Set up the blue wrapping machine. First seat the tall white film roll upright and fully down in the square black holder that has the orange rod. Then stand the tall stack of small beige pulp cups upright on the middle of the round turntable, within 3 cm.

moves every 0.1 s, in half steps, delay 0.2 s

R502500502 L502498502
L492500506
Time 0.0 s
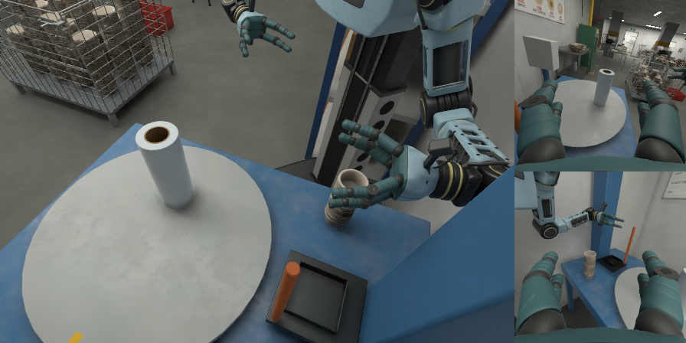C551 R509586434545507411412489455112t519434631i519566631m481566631r481434631e495554553 L539582327404507527525483595112t519566631i519434631m481434631r481566631e612596384

L478502512498500496500
L452506523496500492500
L428510533494500486500
L405512541492500480500
L387516550490498472500
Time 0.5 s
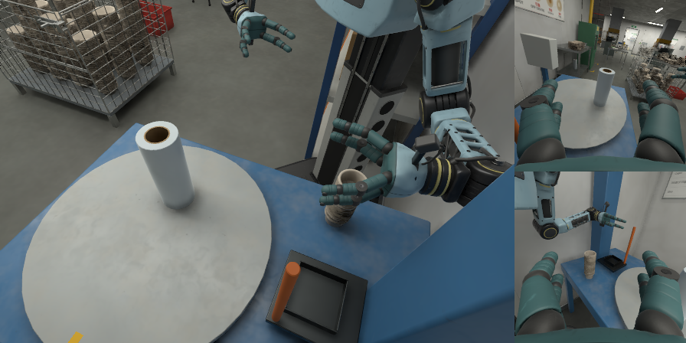C551 R510586434545507411412489455112t519434631i519566631m481566631r481434631e495554553 L534583330404510527525483595112t519566631i519434631m481434631r481566631e612596384

L377516556488498466500
L373516558485498464500e473500456
L373514558483500460500e459498439
L371516558481500458500e441496425
L371516558481498456500e421492415
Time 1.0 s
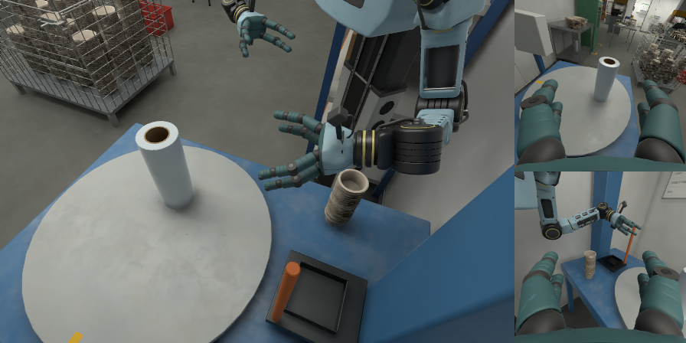C551 R509586434545507411412489455112t519434631i519566631m481566631r481434631e495554553 L509587340409533525521486597112t519566631i519434631m481434631r481566631e608597380

L371516558481498456500e399486415
L373514558481498458500e377480426
L373514558481498458500e357474442
L373514556481498460500e347470462
L377514554483498464500e346464482
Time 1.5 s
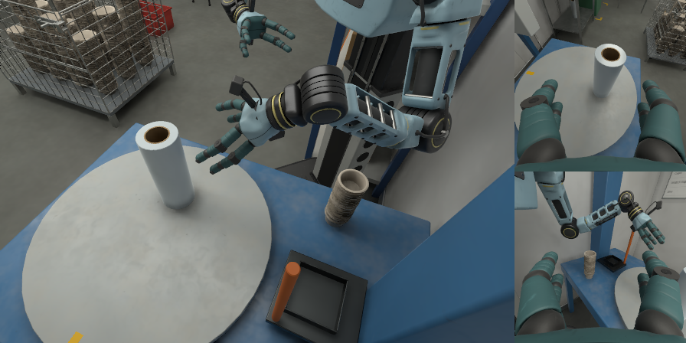C551 R509586434545507411412489455112t519434631i519566631m481566631r481434631e495554553 L482592352424562519518492598112t519566631i519434631m481434631r481566631e590595364

L387514550486498468500e358460500
L399512545488498474500e374460512
L415510539490498480500e396462517
L428508533494500486500e418464513
L446506527496500490500e442466505
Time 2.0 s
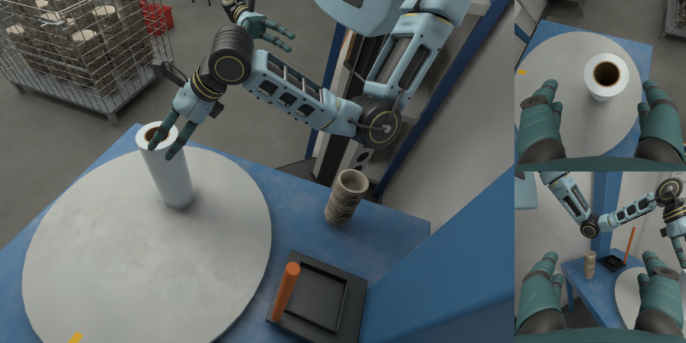C551 R509586434545507411412489455112t519434631i519566631m481566631r481434631e496554553 L457596362441580511515498599112t519566631i519434631m481434631r481566631e560588360

L460504519e460470499
L476502510e476478496
L490500504498500500500
hold
L502498500500500500500
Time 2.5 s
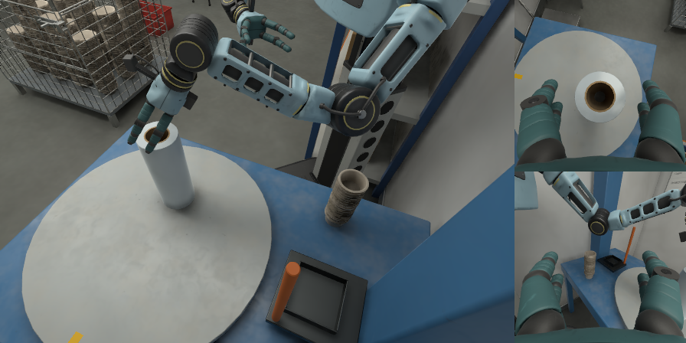C551 R509586434545507411412489455112t519434631i519566631m481566631r481434631e496554553 L447597367446584508515500599112t519566631i519434631m481434631r481566631e548581362

hold
hold
L502516500
L502534500
L500560498
L500574498
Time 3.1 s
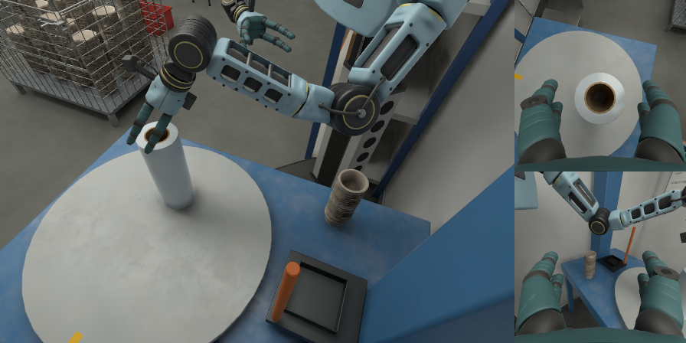C551 R509586434545507411412489455112t519434631i519566631m481566631r481434631e496554553 L447599367446584508515500599112t519566631i519434631m481434631r481566631e547581361

L500576498
L500568498e510518514
L500552500
R502498500 L500536500
L502520500
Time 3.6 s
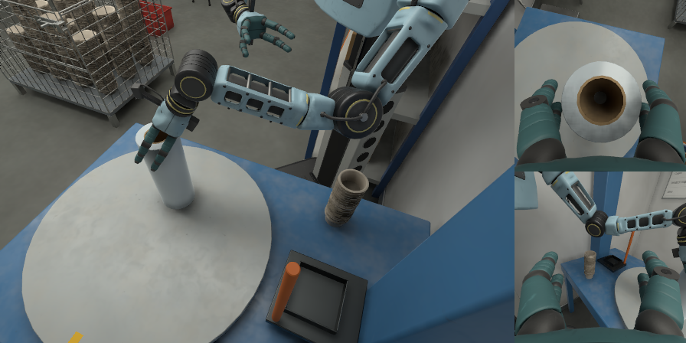C551 R509586434545507411412489455112t519434631i519566631m481566631r481434631e496554553 L446613367446584508515500599112t519566631i519434631m481434631r481566631e550584363

hold
hold
hold
hold
hold
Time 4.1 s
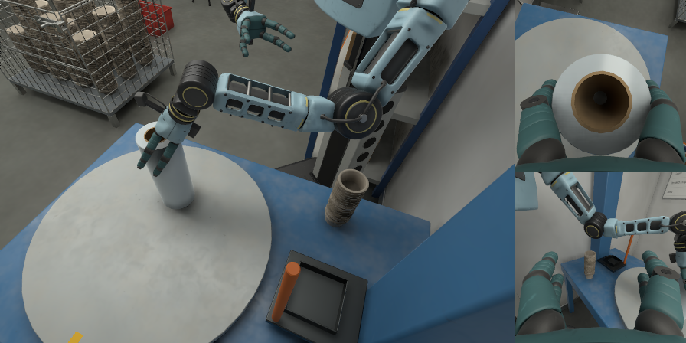C551 R509586434545507411412489455112t519434631i519566631m481566631r481434631e496554553 L446617367446584508515500599112t519566631i519434631m481434631r481566631e551585364

Li500512500m500512500r500488500
hold
Li500511500m500511500r500489500
Li500511499m500511499r500490499
Lt500498501i500501500m500501500r500499500
Lt500485504i500517502m500517502r500481502
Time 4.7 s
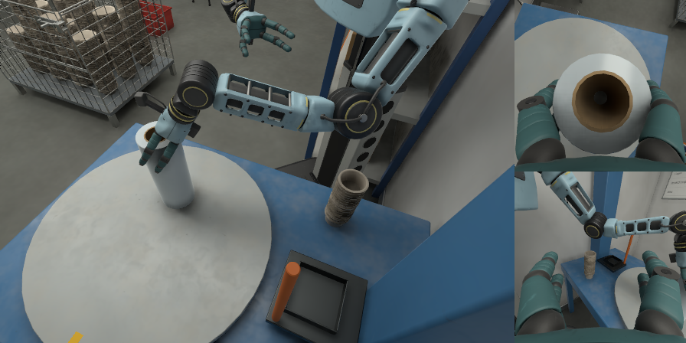C551 R509586434545507411412489455112t519434631i519566631m481566631r481434631e496554553 L446617367446584508515500599106t519567631i519445631m481445631r481556631e551585364

Lt500471506i500535499m500536499r500460499
Lt500463504i500550492m500551491r500446492
L502492498500498500500t500470502i500551490m500551489r500446490
R502500498 L502476498t500475502i500549491m500553489r500445490
L512450490500494502500m500553488
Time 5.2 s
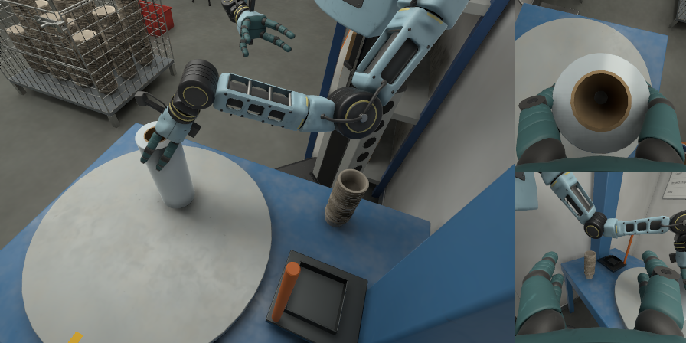C551 R509586434545507411412489455112t519434631i519566631m481566631r481434631e496554553 L446617367446584508515500599088t519554634i519450632m481450632r481552632e551585364

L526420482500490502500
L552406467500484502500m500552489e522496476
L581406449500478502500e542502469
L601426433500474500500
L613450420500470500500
